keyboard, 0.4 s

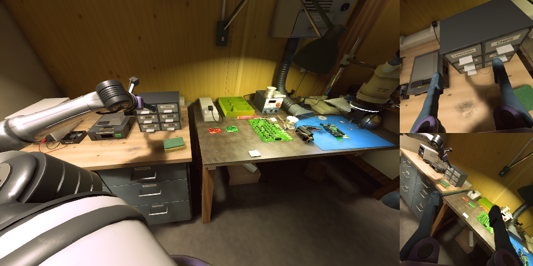R 330 180 130, -62 7 78, 74 -27 62, 100. L -265 269 538, -10 59 80, 99 3 10, 100. Camera 450, 0 60 80, 100 0 0

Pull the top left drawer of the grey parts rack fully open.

L> a2 f11 s2 k1 q1 l1
